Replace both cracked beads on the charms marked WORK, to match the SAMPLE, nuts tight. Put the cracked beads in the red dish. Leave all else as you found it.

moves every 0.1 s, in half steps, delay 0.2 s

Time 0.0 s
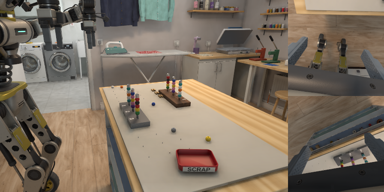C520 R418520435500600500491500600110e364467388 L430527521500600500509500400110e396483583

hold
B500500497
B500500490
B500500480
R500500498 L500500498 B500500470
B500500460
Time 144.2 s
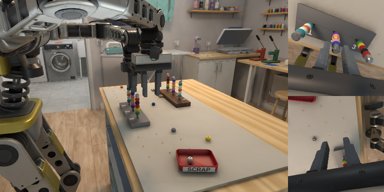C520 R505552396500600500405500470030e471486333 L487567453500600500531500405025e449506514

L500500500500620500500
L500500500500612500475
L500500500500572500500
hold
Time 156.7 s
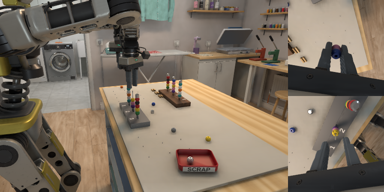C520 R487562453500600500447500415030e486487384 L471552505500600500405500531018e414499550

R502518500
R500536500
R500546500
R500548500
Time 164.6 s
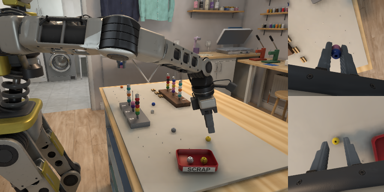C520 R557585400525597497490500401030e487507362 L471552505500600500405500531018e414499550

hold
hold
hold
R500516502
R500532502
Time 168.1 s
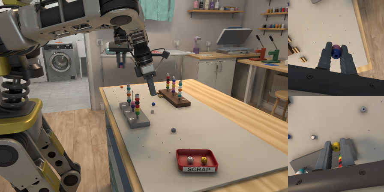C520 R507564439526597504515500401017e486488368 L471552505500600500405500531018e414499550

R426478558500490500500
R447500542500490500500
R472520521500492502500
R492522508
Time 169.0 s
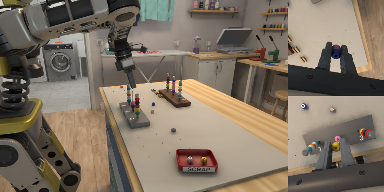C520 R488562453525597506524500403017e485485383 L471552505500600500405500531018e414499550

R500512500500500498500
R500512500
R500512500
R500512500
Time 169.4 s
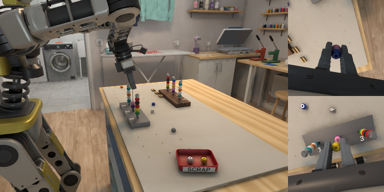C520 R488564453526596506524500403017e486486383 L471552505500600500405500531018e414499550

R500512500
R500512500e500500502
R500512500e500500502
R500508500e500502502
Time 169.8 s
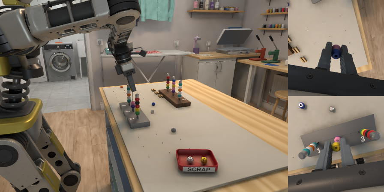C520 R488566453526596506524500403017e486487384 L471552505500600500405500531018e414499550

Re500502500
R500502500
hold
hold
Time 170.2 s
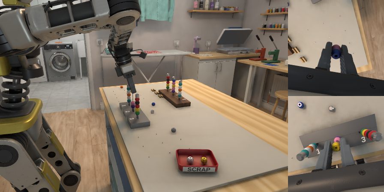C520 R488568453526596506524500403017e486488384 L471552505500600500405500531018e414499550

R500516500
R500532500
R500538500
R500536500
R500530500
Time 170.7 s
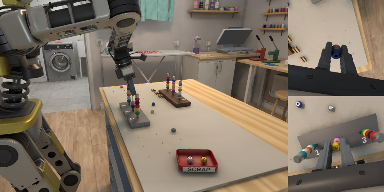C520 R488571453526596506524499403017e486490385 L471552505500600500405500530018e414499550

R500522500500500500513
hold
R500504500
hold
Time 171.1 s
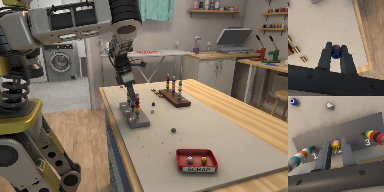C520 R488578453526596506524500403030e487494386 L471552505500600500405500531018e414499550

hold
hold
R500478500
R500454500
R500438500
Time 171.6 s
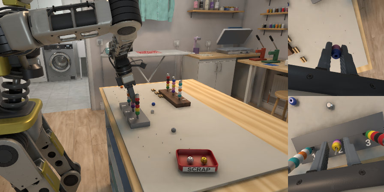C520 R488578453526597506524499403030e487494386 L471552505500600500405500531018e414499550

R500436498e492460485 L501500496
R503434487499500504500e492460475 L508502475
R507438471498500509500 L516506449
R517456442499500511500 L526508421
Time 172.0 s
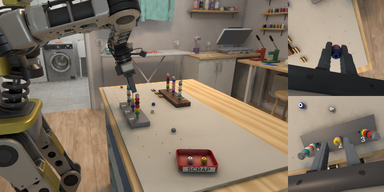C520 R488565453525597506524500403030e486487384 L471552505500600500405500530018e414499550

R524478416499500511500 L532510404
R528488405497500511500 L534512397500500498500
R527492403497500511500 L534512395
R528490405497500511500 L532510397
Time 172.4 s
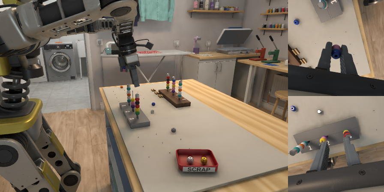C520 R492557439518598505524501403030e485483370 L477554487500600500405499531018e426499542

R528490405497500511500e473506416 L532510397
R528490405497500511500e469504423 L533514399
R528490405497500511500 L529520408
R527490409497500511500 L520528437
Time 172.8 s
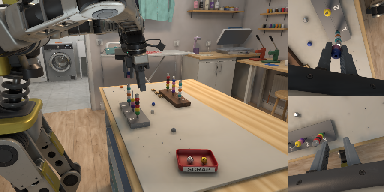C520 R498555419510599503525500403030e480485350 L484556465500600500405500530018e442500527

R524492416497500511500 L511532470
R517492436496500507500 L504522493
R514494457497500505500 L500510498
R507498478
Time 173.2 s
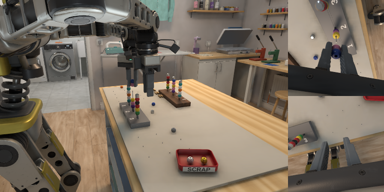C520 R504553400502600501525501403030e473488336 L488562454500600500405500530018e449503515

hold
L500498502
hold
hold
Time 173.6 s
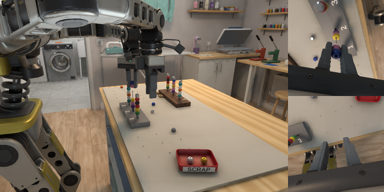C520 R505552396500600500525500403030e471489332 L487563453500600500405500530018e449504514

hold
L500502500
L500508498
L500512498
L500512498
L500512498
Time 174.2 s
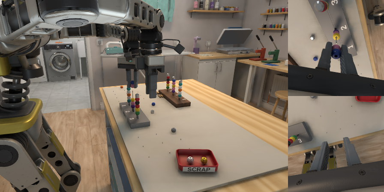C520 R505552396500600500525500403030e471489333 L487563453500600500405500530018e449504514

L500512500
L500512500
L500512500
L500512500
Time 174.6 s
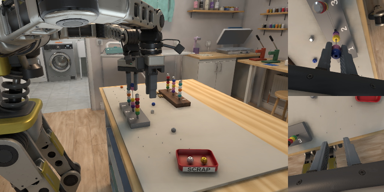C520 R505552396500600500525500403030e471489333 L487566453500600500405500530018e449505514

L500510500
hold
hold
hold
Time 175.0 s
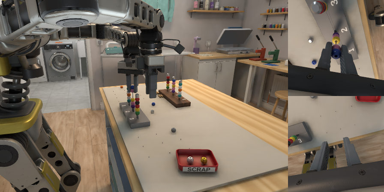C520 R505552396500600500525500403030e471489333 L487568453500600500405500530018e449506514

L500516500
L500530500
L500532500
L500524500500500500512
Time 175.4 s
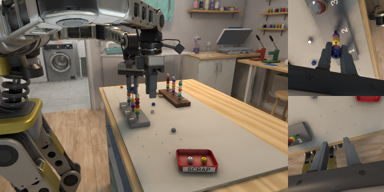C520 R505552396500600500525500403030e471489333 L487571453500600500405500530018e449507514

L500512500
L500504500
hold
hold
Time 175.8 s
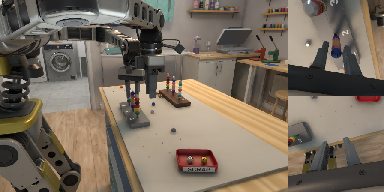C520 R505552396500600500525500403030e471489333 L487575453500600500405500530030e449510514

hold
L500476500e502478500
Re501496504 L500450500e500466502
L504432501500498500500
L511434503500494500500
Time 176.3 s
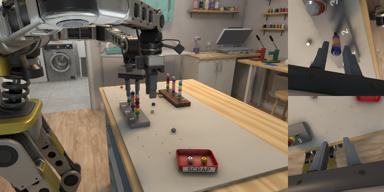C520 R505552396500600500525500403030e471489333 L488572453500600500405500530030e449508514

L544470512500486500500
L577510518500480500500
L588546522500478502500
L581564519500478500500
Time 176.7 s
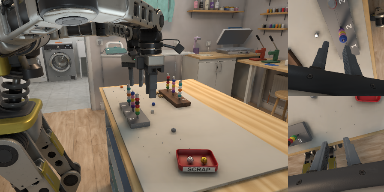C520 R505552396500600500525500403030e471488333 L494562455500600500403500524030e449502513

L557582515501478498500
L533590510501480498500
L516576504500484498500
L504554501500490498500
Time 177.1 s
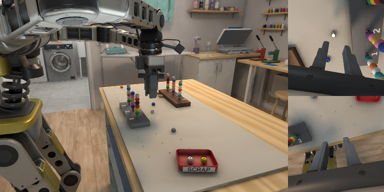C520 R505552396500600500525500403030e471488333 L508576459500600500400500507030e453510504

L500528500
L500510500500498500500
hold
hold
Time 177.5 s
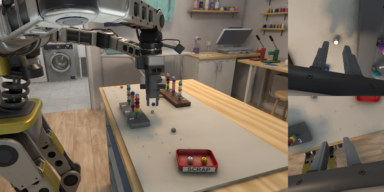C520 R505552396500600500525500403030e471488333 L509586459500600500400500501030e453516501

L500516498
L500530500
L498536500
L500532500
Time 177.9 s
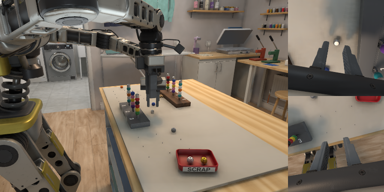C520 R505552396500600500525500403030e471488333 L510588459500600500400500501030e453517500

L500526500
L500520500
L500512502
hold
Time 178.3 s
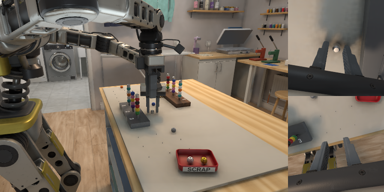C520 R505552396500600500525500403030e471488333 L509595459500600500400500501030e452521499

hold
L500500498500500500470
hold
L500500500
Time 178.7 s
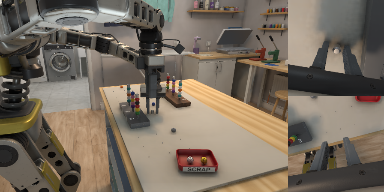C520 R505552396500600500525500403030e471488333 L510596459500600500400500501027e452521499

hold
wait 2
L500478500
L500452500
L498430500500494500500
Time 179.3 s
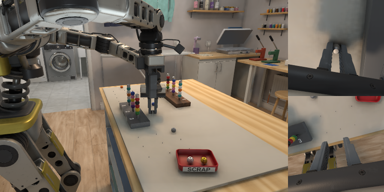C520 R505552396500600500525500403030e471488333 L509595459500600500400500501015e452521498

L496420499500488500500
L483412496500484500500
L467412492500480500500
L447420486500480502500
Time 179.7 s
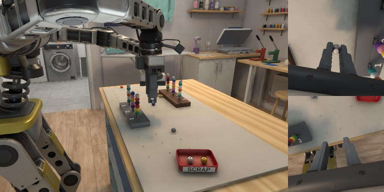C520 R505552396500600500525500403030e471488333 L509580459501600500400501495015e453514502

L432432482500482502500
L425446481500482502500
L428460483500482500500
L449488486500486502500
